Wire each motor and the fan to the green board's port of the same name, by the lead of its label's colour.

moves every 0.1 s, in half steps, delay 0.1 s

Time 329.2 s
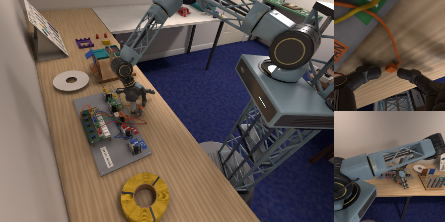C546 R487686432538593499524492597032t500471658i530625656m500526660r470624657e527543487

R496482500
R497490499
hold
R500498500
hold
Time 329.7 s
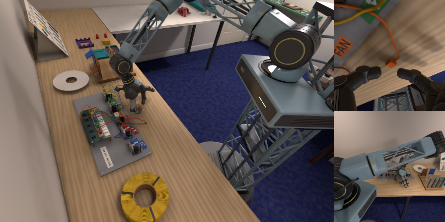C546 R486682432538593499524491597032t500471658i530625656m500526660r470624657e527541487

hold
hold
R500492500500510504500
R500482500502520510500
R502468504504534518500
R504458503505546524500
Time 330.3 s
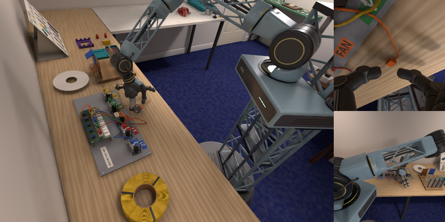C546 R486680432535594497531492595032t500471658i530625656m500526660r470624657e529538488

R504450503508552527500
R504452505512554525500
R503464505514554524500
R502482510515550522500
R502508510511538515500
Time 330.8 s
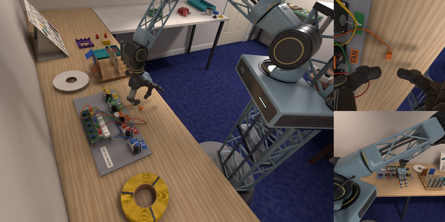C546 R486670433511599496570495571032t500471658i530625656m500526660r470624657e537515487

R503532507509526509500
R501538506504514505500
R501528502
R501514502
R500504500
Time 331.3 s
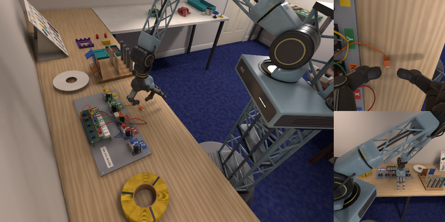C546 R486675435502600501584498554032t500471658i530625656m500526660r470624657e533511480

hold
hold
R499508498500496500500
R497520499500490500500
R495532498500484500500
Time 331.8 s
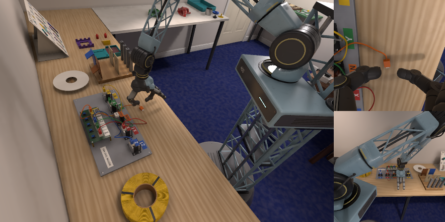C546 R486676435502600501583498555032t500471658i530625656m500526660r470624657e533512480

R493540499500482500500
R495540498500484500500
R497536499501488502500
R498526501501492502500
R500520500
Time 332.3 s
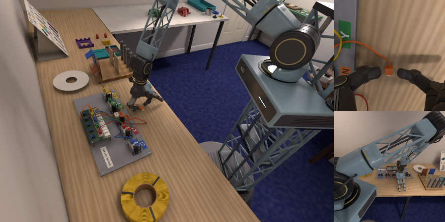C546 R485686435502600501575498566032t500471658i530625656m500526660r470624657e529520480

R498514501
R500508500
hold
Rt500499501
R501506502
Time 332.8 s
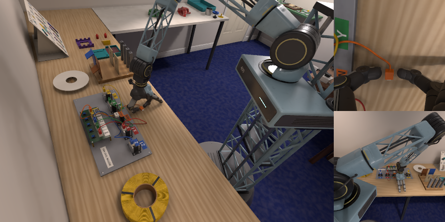C546 R485688435501600501574498567031t500472657i530625656m500526660r470624657e527522480

hold
Rt500501501m500499500
R502506504t500504501m500496501
R503504505
R503504505m500496501
Rt500503501m500495500
Rm500495500
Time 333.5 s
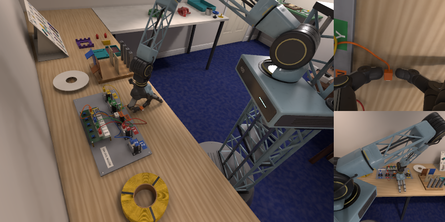C546 R485688435501600501574498567023t500475657i530625656m500521660r470624657e528522480

Rt500503500m500495500
Rm500495500
Rt500503500m500495500
Rt500503501m500499500
Rt500500501i500499501m500499499r500499501
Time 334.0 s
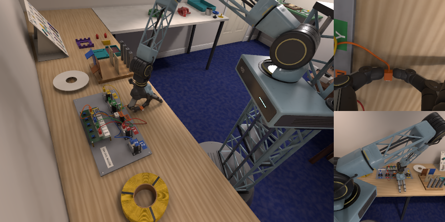C546 R485688436501600501574498567015t500477657i530625656m500516660r470624657e528522480

Rt500501499i500496504m500496497r500497503
Rt500503498i500493506m500493496r500493506
Ri500493506m500493497r500492506
Rt500504499i500492506m500493498r500492506
R502502499i500492506m500494498r500492506
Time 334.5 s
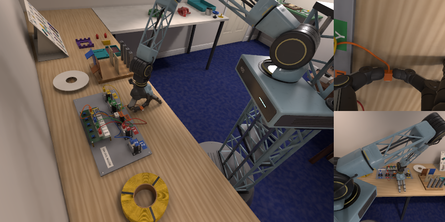C546 R485689436502600502574498567013t500478656i530619662m500515659r470618662e528522480

R500494500t500503500i500492506r500492505
R499482498i500492506m500495498r500492505
R496458495504502503500i500492505r500492505
R490434494508504507500i500492505m500496498r500493504
R481410487514506511500i500492505r500494504
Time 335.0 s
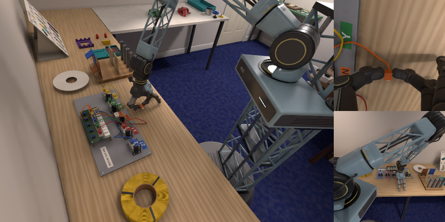C546 R484683435501600504575497566013t500478657i530608669m500515660r470608668e529519479

R473398480520506515500t500502499i500492505r500494504e510406433
R460396472524508518500i500494503r500495503
R451402466526510518500i500497501r500495503
R436418457529510519500
R422440448531510519500i500499500
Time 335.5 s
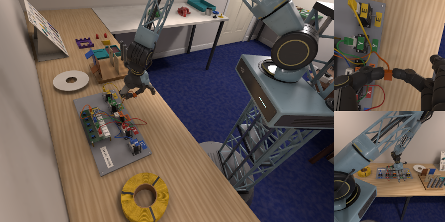C546 R474657429487596523580496560014t500478657i530599674m500515660r470600673e530496461

R414474444530510517500
R411504443527508516500
R429534452524506513500i500501500
R451552468519506511500
R477558484512504507500
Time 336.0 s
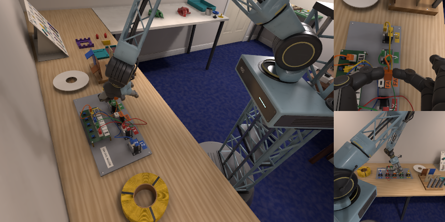C546 R454655417478586546585494553014t500478657i530599674m500515660r470599674e518500436

R491554495e471550481
R500540500e482536495
R501526502e489522501
Re496510500
hold
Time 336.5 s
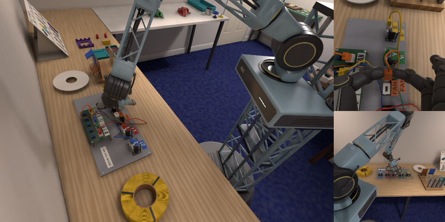C546 R452666416477584549586494551014t500478657i530600674m500515660r470599674e511511430

R500500500
hold
R501500502
hold
hold
hold
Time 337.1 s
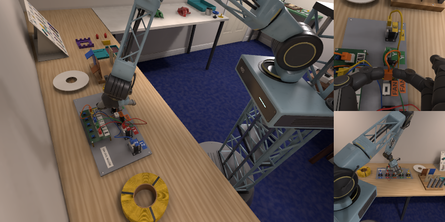C546 R452666416476584549585494552014t500478657i530600674m500515660r470599674e511511430

R499506498
R499512498
R502518495i500498501r500499501
R504520494
R503520492
R503516492497500499500
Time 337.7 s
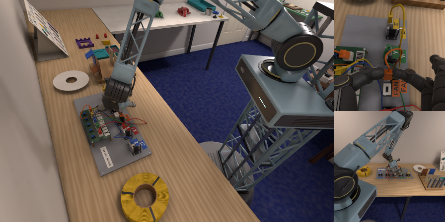C546 R452669415476584549585494552014t500478657i530599675m500515660r470599675e510514429

R505508491491500495500
R506500493484500490500
R505496496479500488500
R503494496480502490500
R501496497488502493500
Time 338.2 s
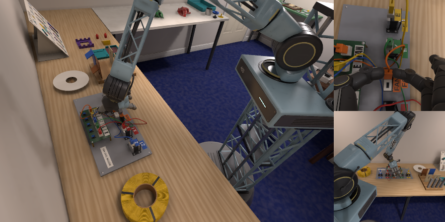C546 R453671413481589541585494552014t500478657i530598675m500515660r470598675e511515435

hold
hold
hold
hold
hold
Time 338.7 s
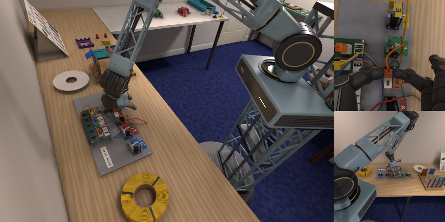C546 R453671413485592536585494552014t500478657i530598675m500515660r470598675e512514438

R502500499
R503500501
hold
hold
hold
